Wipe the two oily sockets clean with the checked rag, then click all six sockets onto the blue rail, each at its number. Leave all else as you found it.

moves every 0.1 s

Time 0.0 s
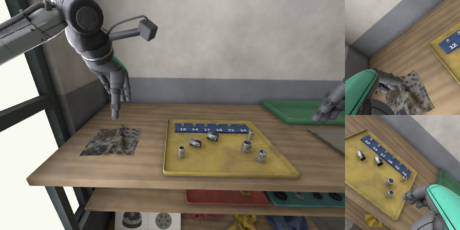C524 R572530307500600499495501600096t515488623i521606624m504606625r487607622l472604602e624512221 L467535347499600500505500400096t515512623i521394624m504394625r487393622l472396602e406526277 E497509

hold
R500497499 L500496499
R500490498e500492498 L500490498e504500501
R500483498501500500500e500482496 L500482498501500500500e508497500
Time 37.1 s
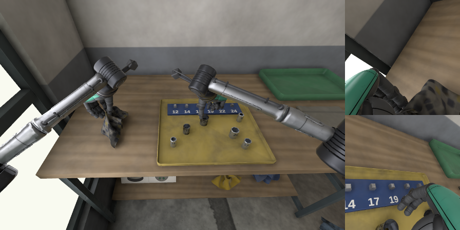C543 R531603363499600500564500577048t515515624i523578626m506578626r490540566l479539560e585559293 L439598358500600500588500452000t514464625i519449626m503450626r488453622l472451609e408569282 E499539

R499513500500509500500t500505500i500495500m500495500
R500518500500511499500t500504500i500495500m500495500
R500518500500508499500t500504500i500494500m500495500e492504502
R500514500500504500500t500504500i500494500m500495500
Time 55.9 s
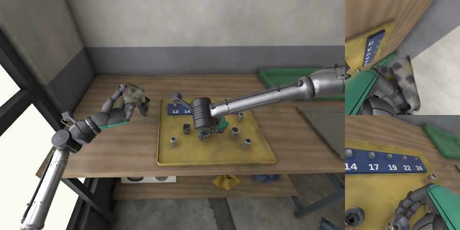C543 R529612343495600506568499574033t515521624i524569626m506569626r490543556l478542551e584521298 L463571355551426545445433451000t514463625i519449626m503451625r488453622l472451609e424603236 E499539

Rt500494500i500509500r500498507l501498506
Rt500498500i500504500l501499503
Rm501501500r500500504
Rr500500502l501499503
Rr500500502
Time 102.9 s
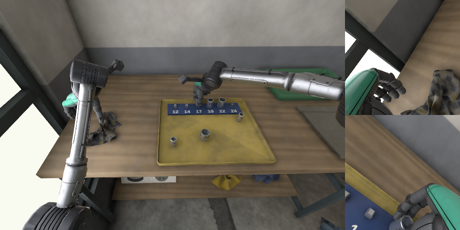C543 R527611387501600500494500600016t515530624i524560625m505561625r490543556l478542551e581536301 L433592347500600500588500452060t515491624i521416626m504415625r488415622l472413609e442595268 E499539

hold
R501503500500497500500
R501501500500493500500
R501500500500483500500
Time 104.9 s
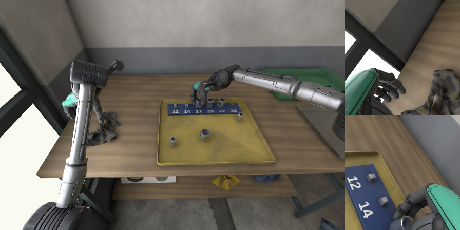C543 R527613387500600500443500582016t514529624i524559625m505560625r490543556l478542551e583543299 L433592347500600500588500452060t515491624i521416626m504415625r488415622l472413609e442595268 E499539

R501500500
R501497500
R501496501
hold
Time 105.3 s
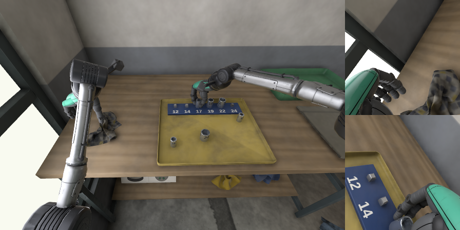C543 R527613386501600500443501582016t515529624i524559625m505561625r490543556l478542551e584542298 L433592347500600500588500452060t515491624i521416626m504415625r488415622l472413609e442595268 E499539

hold
Rt501519494i498490497m500492497
Rt500507499i499496499m500497499
Rt500499500i500501500m500501500
Rt500499500
R501498500t500499499i500502499m500502499
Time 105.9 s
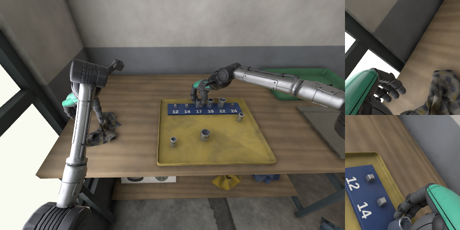C543 R527612387501600500443500582020t515527625i524561626m505562625r490543556l478542551e584542298 L433592347500600500588500452060t515491624i521416626m504415625r488415622l472413609e442595268 E499539

Rt500499500i500502500m500503500
Rt500495500i500507500m500506500r500499501l500499501
Rt500490500i500514500m500511500r500499502
Rt500486500i500517500m501515500r500498506l501498505
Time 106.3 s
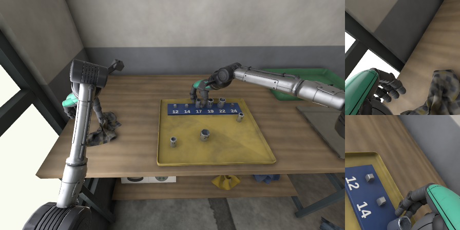C543 R527612387501600500443500582036t515520624i524572625m505571625r490542557l478541552e584542298 L433592347500600500588500452060t515491624i521416626m504415625r488415622l472413609e442595268 E499539

Rt500491500m501512500r500499504l501499504
Rl500500504
Rr500498503l500499504
Rm500501500r500498503
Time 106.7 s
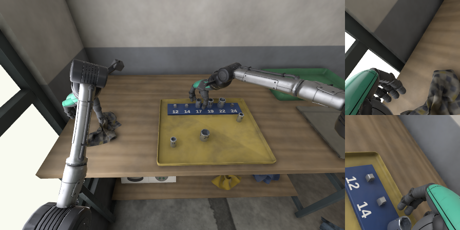C543 R527612387501600500443500582052t515513624i524581625m506580625r490540562l478539558e584542298 L433592347500600500588500452060t515491624i521416626m504415625r488415622l472413609e442595268 E499539

Rr500499503l501499503
Rr500500502
hold
R500500500r500501501
R500501500r500501501
hold
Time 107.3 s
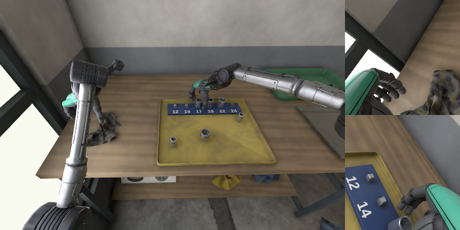C543 R527613387501600500443500582053t515513624i524581625m506581625r490540565l479539560e584542298 L433592347500600500588500452060t515491624i521416626m504415625r488415622l472413609e442595268 E499539

R500498500
R500494500e501493501
R500484499500501500500
R500474498
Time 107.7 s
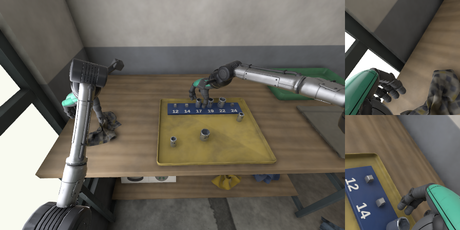C543 R527610386501600500443500582053t515513624i524581625m506581625r490540566l479539560e585539298 L433591346500600500588500452060t515491624i521416626m504415625r488415622l472413609e442595268 E499539

R500469494500504500500
R500471488500507500500
R501482480499512500500
R501492474499516500500
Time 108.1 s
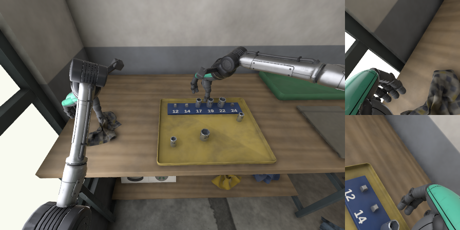C543 R527599382501600500452500588053t515513624i524581625m506581625r490540566l479539560e590532296 L433591347500600500588500452060t515491624i521416626m504415625r488415622l472413609e442595268 E499539

R501499471500519501500e516486490
R501501470500520501500
R501502470499520500500
R501502470499519500500
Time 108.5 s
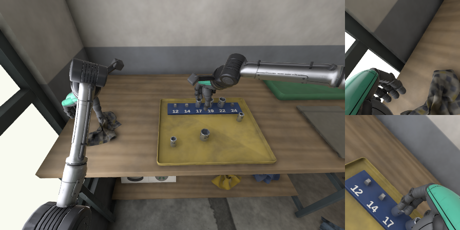C543 R528599369500600501479499598053t515513624i524581625m506581625r490540566l479539560e597528292 L433591347500600500588500452060t515491624i521416626m504415625r488415622l472413609e442595268 E499539

R501501470499519500500
R501501470499520500500
R500501470499520500500
R500503469499519500500e500498500
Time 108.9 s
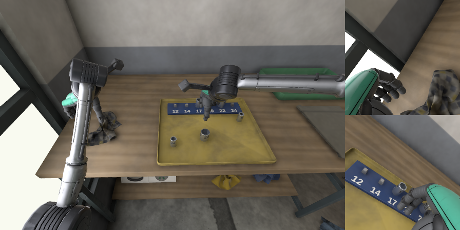C543 R528599358500600501504499600053t515513624i524581625m506581625r490540566l479539560e599529290 L433591347500600500588500452060t515491624i521416626m504415625r488415622l472413609e442595268 E499539

R501505469499518500500
R501507471499515500500
R501508477499510500500
R501508484499505500500
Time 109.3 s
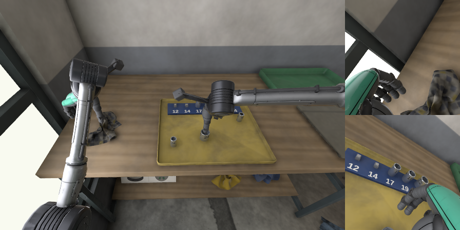C543 R529601346500600501527499596053t515513624i524581625m506581625r490540566l479539560e599529290 L433591347500600500588500452060t515491624i521416626m504415625r488415622l472413609e442595268 E499539

R500505491
hold
hold
hold
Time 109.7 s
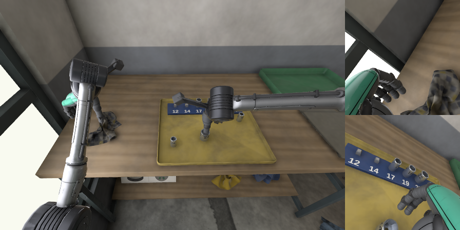C543 R529602343500600501529500596053t515513624i524581625m506581625r490540566l479539560e600530290 L433591347500600500588500452060t515491624i521416626m504415625r488415622l472413609e442595268 E499539

R500504500499497500500t500505500i500495500m500495500
R500510501499494499500
R500519501499493499500t500505500i500495500
R499525500500493500500t500504500i500495500m500495500e498508501
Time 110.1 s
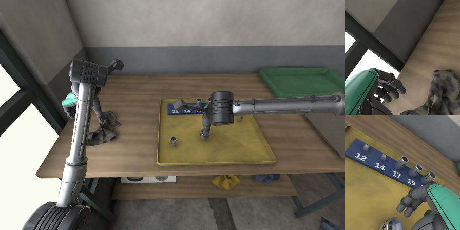C543 R529607343501600499523501597044t515518624i524576626m506576625r490540566l479539560e600532290 L433591347500600500588500452060t515491624i521416626m504415625r488415622l472413609e442595268 E499539

R499524500t500504500i500495500e499506501
R500517500500498500500t500504500i500495500m500495500
R500510500t500504500i500495500m500495500
Rt500504500i500495500
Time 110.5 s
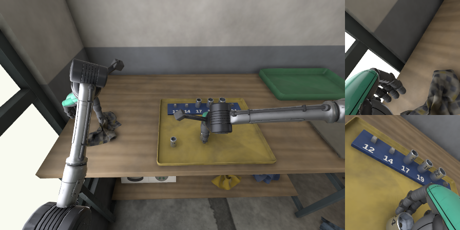C543 R529615343501600499519501598032t515523624i524569626m506569625r490540566l479539560e599534290 L433592347500600500588500452060t515491624i521416626m504415625r488415622l472413609e442595268 E499539

R500500500t500504500i500495500m500495500
Rt500505500i500494500m500495500
Rt500500499i500499500m500498500
Rt501510498i499495499m500497499r500500499l500500499
Rt502520495i498491497m500493497r500500497l500500497
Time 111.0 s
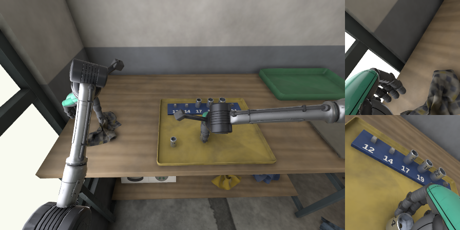C543 R529615343500600499519501598027t515525624i524566626m506567625r490540565l479539559e599534290 L433592347500600500588500452060t515491624i521416626m504415625r488415622l472413609e442595268 E499539

R500498499t503527491i498487495m499489495l501500497
R500492500t502525492i498487496r500500497
R500484501t502526492i498486496m500488496r500500497l501501497
R502474503500501500500i498485496
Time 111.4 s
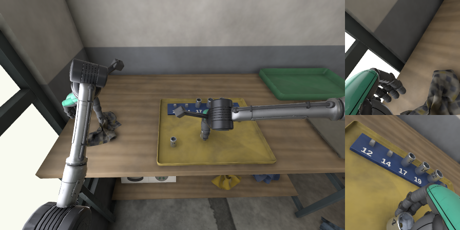C543 R529611343500600499519501598025t515526624i524566626m506566625r490540561l479539555e599533290 L433592347500600500588500452060t515491624i521416626m504415625r488415622l472413609e442595268 E499539

R506468507500502500500r500500497
R515472517500504500500m499488495r500500497l500500498
R523482527500506500500e506491495
R531490536500507500500r499501498l500500498e503494497
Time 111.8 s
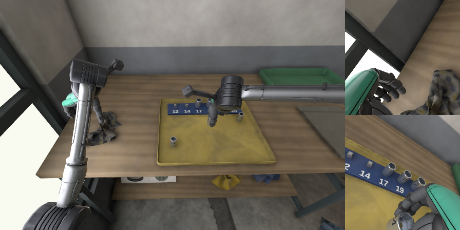C543 R535601350500600499524501597025t515526624i524566626m506566625r491540559l479540553e602529288 L433591347500600500588500452060t515491624i521416626m504415625r488415622l472413609e442595268 E499539

R535494541500508500500e501497499
R536495542501509500500e500499500
R536496542501509500500r500501499l500501499e495500504
R536496542501509500500
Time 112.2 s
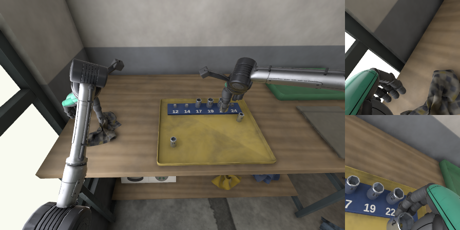C543 R549600368500600499536501593025t515526624i524566626m506566625r490541557l479540552e601529288 L433592347500600500588500452060t515491624i521416626m504415625r488415622l472413609e442595268 E499539

R535496541501508500500
R532500538501507500500r500501499l500501499
R529502534501505500500
R521504525500503500500
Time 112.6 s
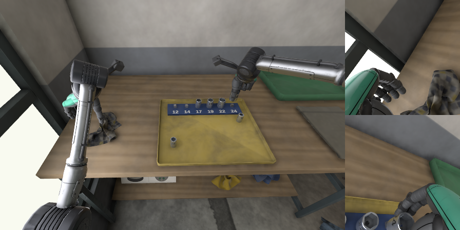C543 R564600386500600499546501589025t515526624i524566626m506566625r490542556l478542551e597531292 L433592347500600500588500452060t515491624i521416626m504415625r488415622l472413609e442595267 E499539

R513504515
R506502506
hold
hold
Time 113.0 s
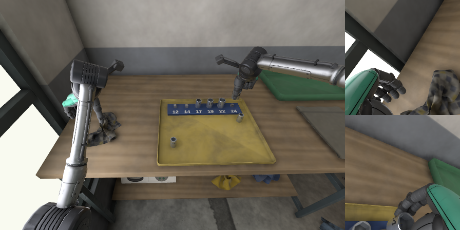C543 R567601389500600499546501589025t515526624i524566626m506566625r490542556l478542551e595532293 L433592347500600500588500452060t515491624i521416626m504415625r488415622l472413609e442595268 E499539

hold
R499504500
R499509499
R498515499
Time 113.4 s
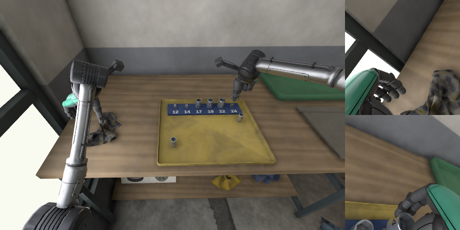C543 R566604388500600499546501589025t515526624i524566626m506566625r490542556l478542551e594533293 L433592347500600500588500452060t515491624i521416626m504415625r488415622l472413609e442595268 E499539

R498518499501501500500e496504503
R499517499
R500513499
R500509499
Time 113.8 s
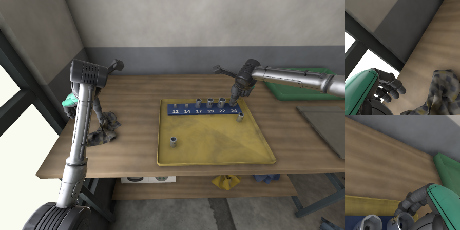C543 R566611388500600500547500588024t514526624i524565626m505566625r490542556l478542551e593535294 L433592347500600500588500452060t515491624i521416626m504415625r488415622l472413609e442595268 E499539

R500505499
R500504500
hold
hold
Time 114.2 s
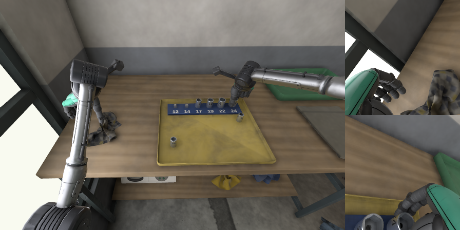C543 R566611388500600500547500588024t514526624i524565626m505566625r490542556l478542551e593536294 L433592347500600500588500452060t515491624i521416626m504415625r488415622l472413609e442595268 E499539

hold
R500505500
R500508500
R500511500
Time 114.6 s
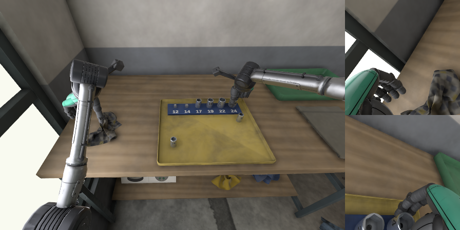C543 R566612389500600500547500588024t514526624i524565626m505566625r490542556l478542551e593536295 L433592347500600500588500452060t515491624i521416626m504415625r488415622l472413609e442595268 E499539

R500512500
R501510500
R500504500
R500500500
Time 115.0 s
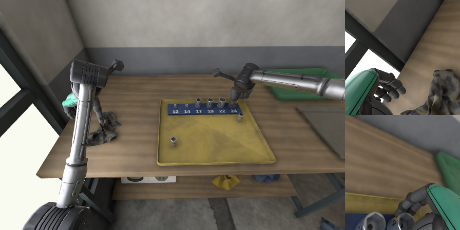C543 R566613389500600500547500588024t514526624i524565626m505566625r490542556l478542551e593537295 L433592347500600500588500452060t515491624i521416626m504415625r488415622l472413609e442595268 E499539

R500497500
hold
R500497500t505526491r500501500
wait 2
R500498500t502514497i499493498m500494498
Rt499500500i500499500m500499500r500499500
Rt500499500i500501500m500501500
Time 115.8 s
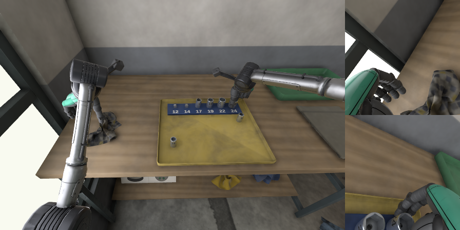C543 R566613388500600500547500588026t514525625i524566626m505566625r490543556l478542551e593537294 L433592347500600500588500452060t515491624i521416626m504415625r488415622l472413609e442595268 E499539

Rt500499500i500502500m500502500
Rt500499500i500502500m500502500
Rt500498500i500503500m500503500
Rt501493500i500509500m500508500r500499503l500499503
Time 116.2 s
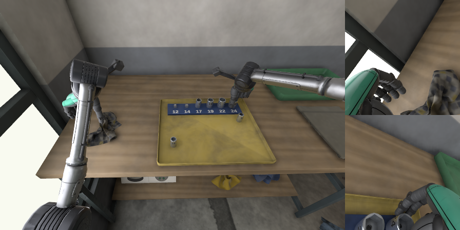C543 R566612388500600500547500588031t514523625i524568626m505569625r490542556l478542551e593537294 L433592347500600500588500452060t515491624i521416626m504415625r488415622l472413609e442595268 E499539

Rt501492500i500510500m500509500r500499504
Rt501495500m501507500r500497505l501498506
Rr500499506l500499504
Rl500500502
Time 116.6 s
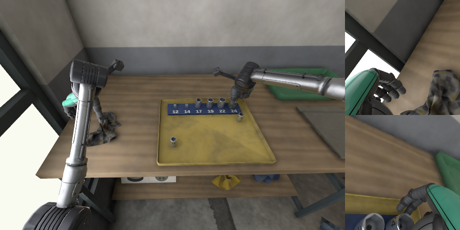C543 R566612388500600500547500588047t515516625i524578626m506577625r490540561l478540555e593537294 L433592347500600500588500452060t515491624i521416626m504415625r488415622l472413609e442595268 E499539

Rr500501503l500500502
Rr500500502
hold
Rl500500502
R500501500
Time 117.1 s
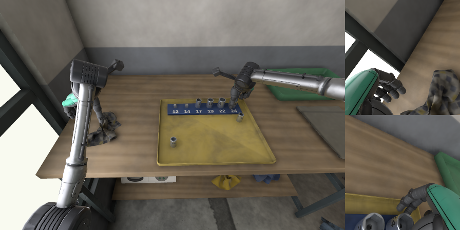C543 R566612388500600500547500588047t515516625i524578626m506578625r490540566l478539558e593537294 L433592347500600500588500452060t515491624i521416626m504415625r488415622l472413609e442595268 E499539

Rl501500501
hold
R499495499
R499488499
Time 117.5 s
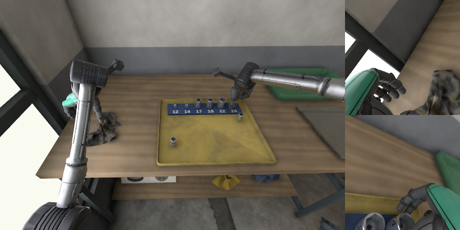C543 R566612388500600500547500588047t515516625i524578626m506578625r490540566l479540559e593537294 L433592347500600500588500452060t515491624i521416626m504415625r488415622l472413609e442595268 E499539

R500479498
R501471495500499500500
R501471486500496500500e516483490
R502479474500492500500
